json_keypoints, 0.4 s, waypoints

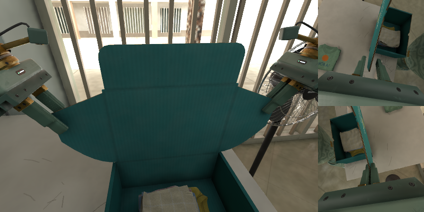R 491 -307 267, 5 49 -87, 100 -6 3, 2. L 498 146 266, 4 -50 -87, -100 -3 -2, 30. Base. Head -8 30. Camera 227 -13 444, 86 -12 -50, -14 -99 0
{"right": {"points": [484.5, -365.8, 370.9, 479.5, -306.2, 266.3, 501.9, -307.5, 266.8]}, "left": {"points": [493.8, 205.0, 369.9, 473.1, 144.7, 265.2, 523.1, 146.3, 266.4]}, "base": [0.0, 0.0, 0.000], "head": [-0.140, 0.522]}

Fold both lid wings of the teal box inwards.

{"right": {"points": [485.4, -366.7, 370.5, 480.8, -306.8, 266.2, 500.8, -307.9, 266.5]}, "left": {"points": [493.4, 205.6, 369.5, 487.5, 145.7, 265.2, 507.5, 146.3, 265.6]}, "base": [0.0, -0.4, 0.000]}
